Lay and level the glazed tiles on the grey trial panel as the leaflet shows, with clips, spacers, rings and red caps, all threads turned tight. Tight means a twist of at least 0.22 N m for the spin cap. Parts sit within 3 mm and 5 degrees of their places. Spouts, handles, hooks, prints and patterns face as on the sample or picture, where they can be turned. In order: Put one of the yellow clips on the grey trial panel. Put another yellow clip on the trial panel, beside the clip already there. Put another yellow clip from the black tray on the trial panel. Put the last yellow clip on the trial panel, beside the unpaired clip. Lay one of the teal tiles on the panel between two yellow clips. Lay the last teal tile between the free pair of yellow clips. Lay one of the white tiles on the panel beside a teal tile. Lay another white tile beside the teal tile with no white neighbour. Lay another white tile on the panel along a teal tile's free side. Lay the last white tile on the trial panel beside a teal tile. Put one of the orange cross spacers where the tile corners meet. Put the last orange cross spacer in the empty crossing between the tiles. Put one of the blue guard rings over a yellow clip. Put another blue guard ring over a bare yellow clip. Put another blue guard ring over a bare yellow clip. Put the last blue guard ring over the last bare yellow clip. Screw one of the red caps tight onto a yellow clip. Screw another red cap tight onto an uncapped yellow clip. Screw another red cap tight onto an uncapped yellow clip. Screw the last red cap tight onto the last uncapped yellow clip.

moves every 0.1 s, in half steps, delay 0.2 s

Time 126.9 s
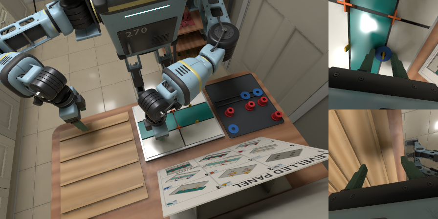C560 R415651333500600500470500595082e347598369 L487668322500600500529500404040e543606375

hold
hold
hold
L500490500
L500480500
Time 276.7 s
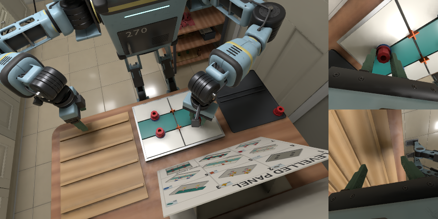C560 R415651333500600500470500595082e347598369 L524665333500600500408500539035e578599387

L500500500500390500500
L500500500502388501500
L500502500501388502500e500500500
L501500498500388500500
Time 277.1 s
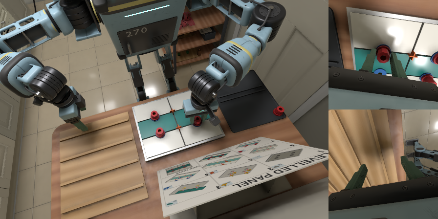C560 R415651333500600500470500595082e347598369 L524665333500600500408500462035e578600387

L500498500500388500500
L499500502502388501500e500500500
L500500500501388502500
L501500498500388500500
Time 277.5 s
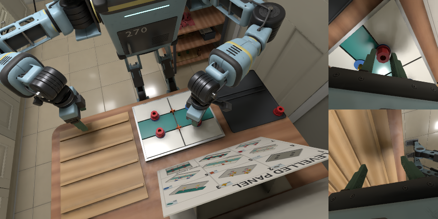C560 R415651333500600500470500595082e347598369 L524665333500600500456500410035e578600387

L500500500500388500500e500496500
L500500500500390500500
L500500500501390502500
L500500500501388502500e500500500
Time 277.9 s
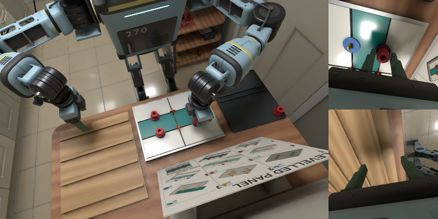C560 R415651333500600500470500595082e347598369 L524665333500600500546499411035e578600387

L500500500502386501500
L500500500500388500500
L500500500500388500500e502498501
L500500500499388502500
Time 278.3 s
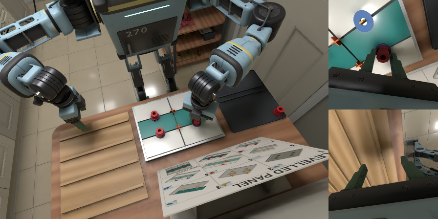C560 R415651333500600500470500595082e347598369 L524665333500600500596500474035e578600387

L500500500501388502500
L500500500501392502500e500498500
L500500500500402500500
L500498500500420500500
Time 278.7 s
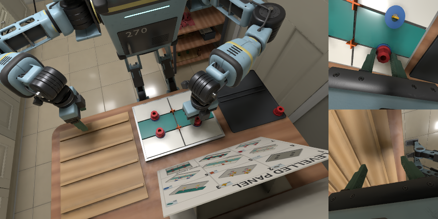C560 R415651333500600500470500595082e347598369 L524665333500600500590500544035e578600388

L499500502502452501500
hold
L500500500500498500500
hold
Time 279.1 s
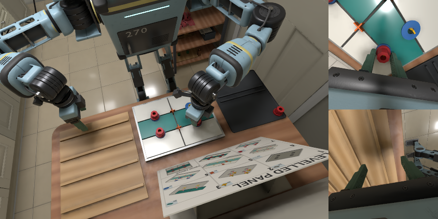C560 R415651333500600500470500595082e347598369 L524665333500600500559500580035e578600387

L500500500500500500465
hold
hold
hold
L500500500500506500500
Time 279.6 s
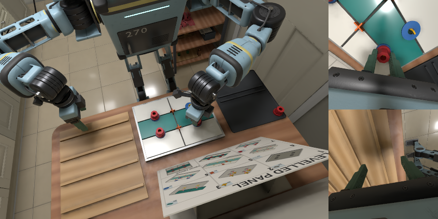C560 R415651333500600500470500595082e347598369 L524665333500600500559500581028e578600387

L500500500498534499500
L500500500498568499500e500496500
L500502500500596500500
L501502498500612500500
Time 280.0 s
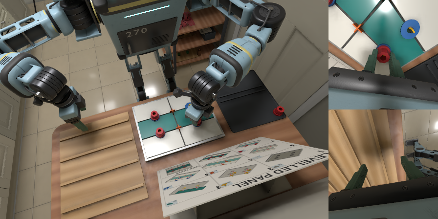C560 R415651333500600500470500595082e347598369 L524665333500600500572500569028e578600388

L501502498499618498500e498498499
L501502498499620498500
L501502498498622499500
L501502498498622499500e502498501
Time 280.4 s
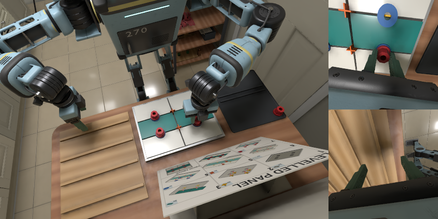C560 R415651333500600500470500595082e347598369 L524665333500600500600500495028e578600387

L501502498498622499500
L501502498498620499500
L501502498498620499500e500498500
L501502498498622499500
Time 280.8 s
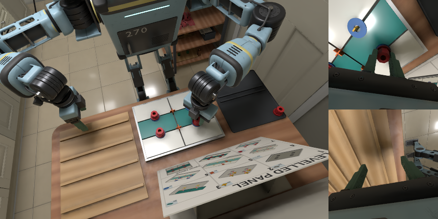C560 R415651333500600500470500595082e347598369 L524665333500600500558500419028e578600387

L501502498498622499500
L501502498498620499500e500498500
L501502498496620499500
L501502498496618499500
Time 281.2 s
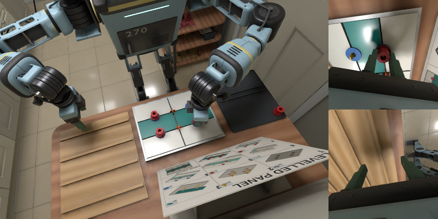C560 R415651333500600500470500595082e347598369 L524665333500600501473501404028e578600387

L501502498498606499500e500498500
L498502499498588499500
L498502501498554499500
hold
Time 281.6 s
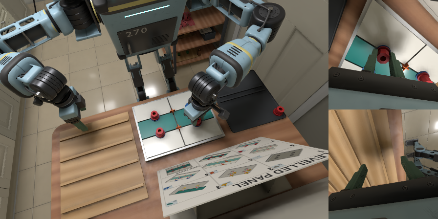C560 R415651333500600500470500595082e347598369 L524665333500600500412500452029e578600387

hold
hold
L500502500499536502500
L500502500500570500500
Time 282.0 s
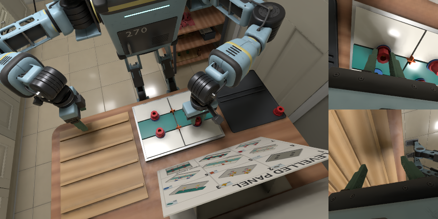C560 R415651333500600500470500595082e347598369 L524665333501600500406500466028e578600387

L501500498500582500500e500498500
L501500498500578500500
L500500500500552500500
hold
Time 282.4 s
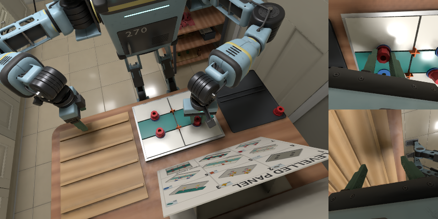C560 R415651333500600500470500595082e347598369 L524665333500600500401500512029e578600387

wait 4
L502500501
hold
hold
L502500501500516500500
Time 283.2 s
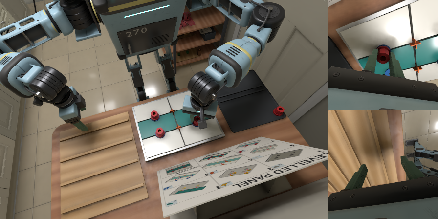C560 R415651333500600500470500595082e347598369 L524665333500600500404500527027e578600387

L502500501500530500500
L502500501500538500500
L502500501500538500500
L502500501500524500500
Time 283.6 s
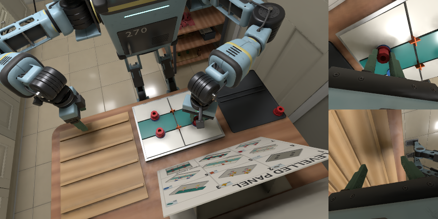C560 R415651333500600500470500595082e347598369 L524665333500600500409500541028e578600387

L502500501500510500500
hold
hold
L502500501500502500510
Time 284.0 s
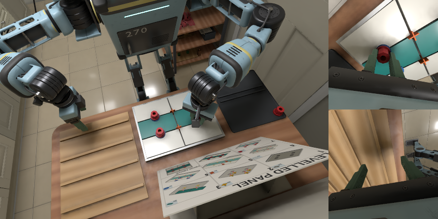C560 R415651333500600500470500595082e347598369 L524665333500600500413500550028e578600387

L502500501500502500508
hold
hold
hold
hold
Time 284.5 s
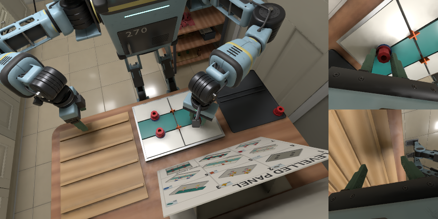C560 R415651333500600500470500595082e347598369 L524665333500600500414500551036e578600388

L500492500e500488500
L500480500
L504464499498496499500
L516456503500488500503
L542460506500468500500
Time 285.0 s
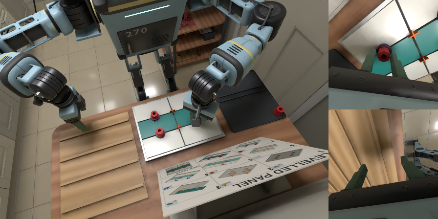C560 R415651333500600500470500595082e347598369 L524663333500600500414500551036e578598388

L568474509500448500500
L592486512499428502500e554488543
L606492514501418502500e560490553
L612496516502412501500e555496553
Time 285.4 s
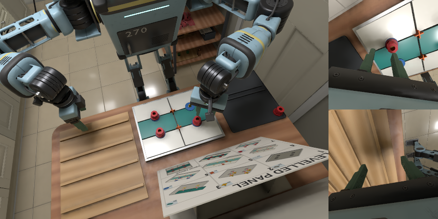C560 R415651333500600500470500595082e347598369 L535655335500600500403500524039e587594394

L612498516502412501500e551500554
L611500513500412500500e545500553
L611506513500412500500e539502551
L611514513500414500500e534506547
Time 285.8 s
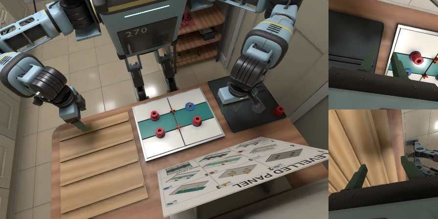C560 R415651333500600500470500595082e347598369 L559654338499600500408499460039e599594406

L611522513500414500500e530510546
L610528515502414501500e526514541
L607524512500416500500e520510533
L604524513500418500500e516508530
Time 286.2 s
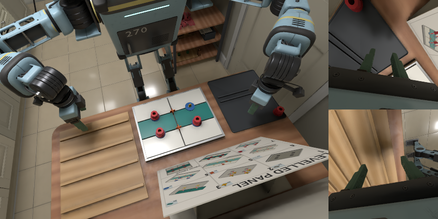C560 R415651333500600500470500595082e347598369 L583658341500600500451500413039e605596416

L597522511500424500500
L573518508500442500500
L544512504500464500500
L522504502500482500500
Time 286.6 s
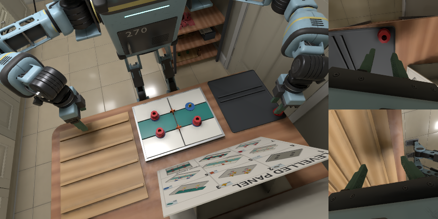C560 R415651333500600500470500595082e347598369 L604663344500600500507500400039e608598421

hold
hold
hold
hold
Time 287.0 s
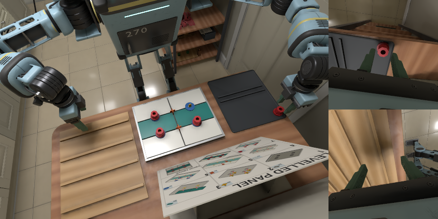C560 R415651333500600500470500595082e347598369 L608664344500600500519500402039e608598421

hold
L498500499
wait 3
L500506500
L500514500
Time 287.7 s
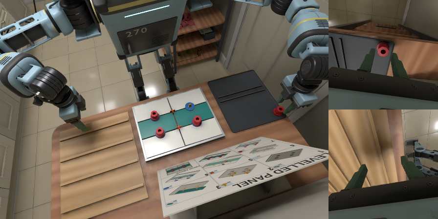C560 R415651333500600500470500595082e347598369 L608664344500600500519500402039e608598421

L501528498500498500500
L501536498
L500530500
L500516500
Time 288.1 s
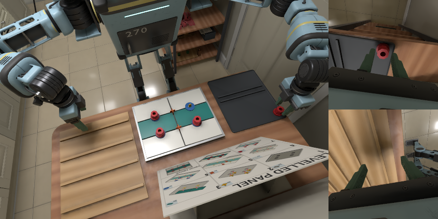C560 R415651333500600500470500595082e347598369 L608669344500600500520500402039e608601420

L500506500
hold
L500500500500500500461
hold
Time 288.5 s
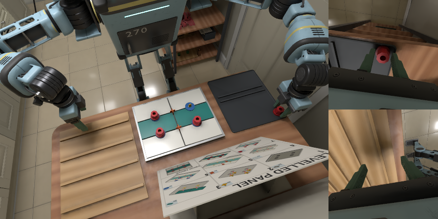C560 R415651333500600500470500595082e347598369 L608671344500600500520500402039e608602420

hold
hold
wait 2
L500492500
L500480500
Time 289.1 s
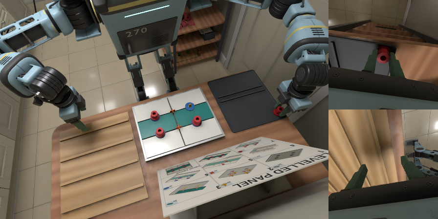C560 R415651333500600500470500595082e347598369 L608671344500600500520500402028e608602420

L498462501500496500500
L489452503500490500500
L468454503500470500500e503474505
L446466505502448501500
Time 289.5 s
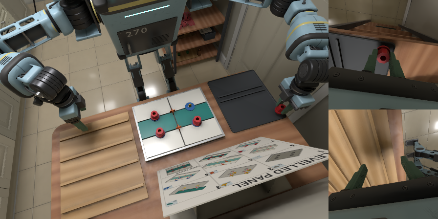C560 R415651333500600500470500595082e347598369 L607664344500600499523499403028e608599421

L427480506502430501500
L417488507500420500500
L414492509499416502500e495490490
L414492509501416502500
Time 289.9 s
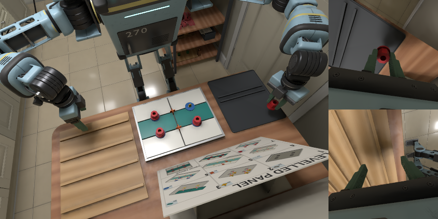C560 R415651333500600500470500595082e347598369 L593659345501600500565499424028e608596421

L414494509501416502500
L412496508501414502500
L412494508499414502500e486494475
L412494508499412502500e482488470
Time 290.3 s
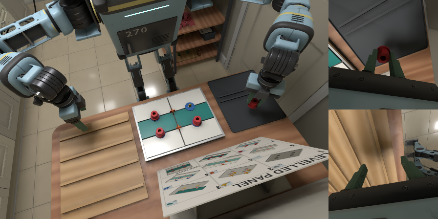C560 R415651333500600500470500595082e347598369 L577658347501600500595499469028e607595418

L412496510499412502500e478490467
L410500509501410502500e475494464
L410504508501410502500e470498458
L409504507501410502500e465498455
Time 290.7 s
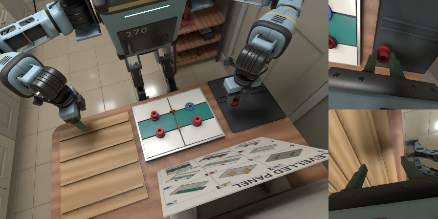C560 R415651333500600500470500595082e347598369 L555657349500600500592500540028e602593410

L408504509499410502500e465498457
L410502509499412502500e459498455
L410504509499412502500e455500454
L415504507499416502500e453500455
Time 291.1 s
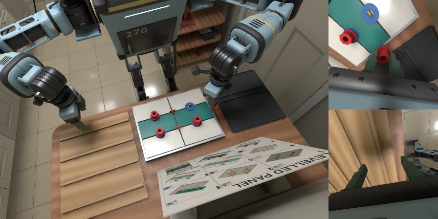C560 R415651333500600500470500595082e347598369 L536657351500600500548500588028e594592401

L426508506502426501500e455500460
L446508505502444501500
L470508504500466500500
L489506501
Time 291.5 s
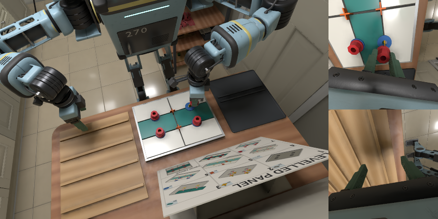C560 R415651333500600500470500595082e347598369 L520659352501600500497500600028e585592392

L498502501499496502500
L500500500
hold
hold
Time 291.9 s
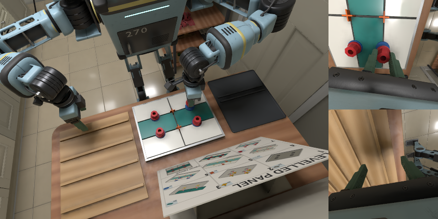C560 R415651333500600500470500595082e347598369 L518659352500600500490500600028e584593392

L501502498
L501506498
L499510498
L499512498
L500510500
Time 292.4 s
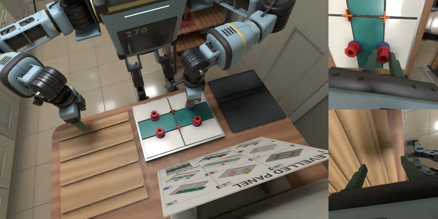C560 R415651333500600500470500595082e347598369 L518661352500600500490500600028e584594391

L500506500
hold
hold
L500504500498534499500
L500504500498568499500
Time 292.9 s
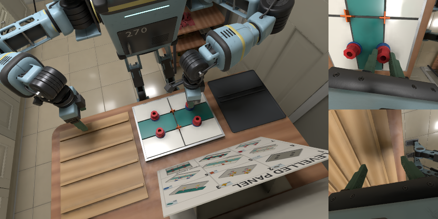C560 R415651333500600500470500595082e347598369 L518662352500600500490500600028e583594391

L500504500498594499500e500500500
L501504498500608500500
L501504498499616498500
L501504498498616499500e500500500
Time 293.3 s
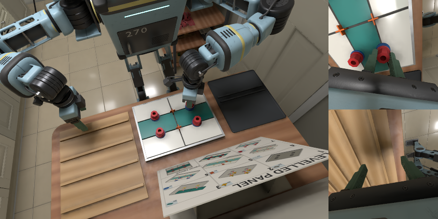C560 R415651333500600500470500595082e347598369 L518662352500600500541500591028e583594391

L501504498498616499500
L501504498498616499500
L501504498498616499500e500500500
L501504498500616500500
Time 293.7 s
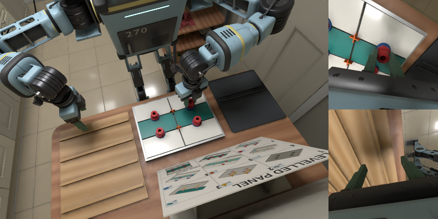C560 R415651333500600500470500595082e347598369 L518662352500600500596500529028e584595391

L501504498498616499500
L498504499498616499500e500500500
L498504499498618499500
L498504499501618498500
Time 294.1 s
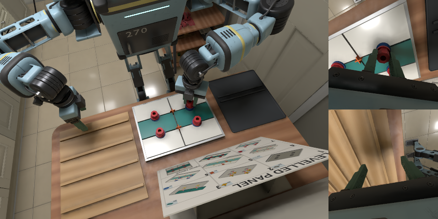C560 R415651333500600500470500595082e347598369 L518662352500600500585500448028e584595391

L500504500500616500500e498500499
L500504500500616500500
L500504500500616500500
L498504499498616499500e500502500
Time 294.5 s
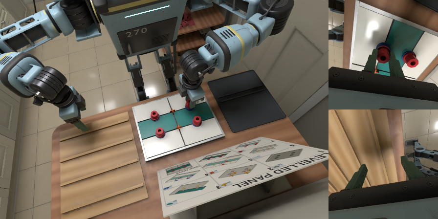C560 R415651333500600500470500595082e347598369 L518662352500600500517500401028e584594391

L498502499498616499500
L500502500498616499500
L500504500501616498500e500500500
L500504500501616498500
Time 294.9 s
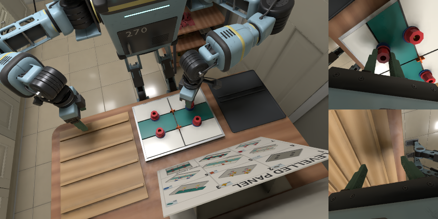C560 R415651333500600500470500595082e347598369 L518662352500600500446500416028e584595391

L500504500498616499500
L500502500498616499500e502500501
L500502500500616500500
L500502500500614500500e500498500
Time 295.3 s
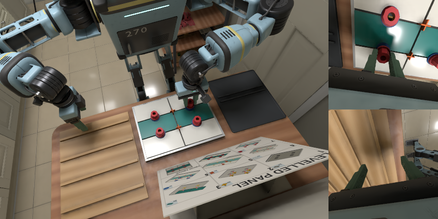C560 R415651333500600500470500595082e347598369 L518662352500600500400500496028e584595391

L500502500498602499500
L500502500498582499500
L500502500500548500500
hold
